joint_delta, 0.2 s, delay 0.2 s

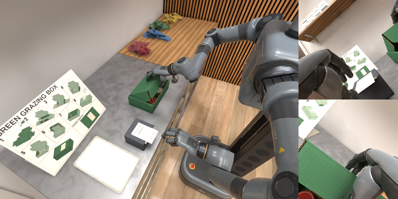R joints 53 35 -80 112 3 -85 95, 542 28 937, 27 0 -96, 96 -1 27, 66, tips 16 5 123, 27 88 124, 6 88 125, -16 86 121. L joints -30 102 -49 127 -83 -74 154, 331 326 926, 72 1 -69, -69 1 -72, 26, tips 17 -25 124, 25 -68 124, 6 -68 124, -13 -40 66. Torso joints 694. Base. Camera 259 657 1555, 30 -59 -75, -89 -45 -1

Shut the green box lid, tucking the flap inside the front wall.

R472493485494485507511494t501506500i500497501m500498500r500499500 L500500500500500501501501t500500500i500500500m500500500r500500500 B500500500
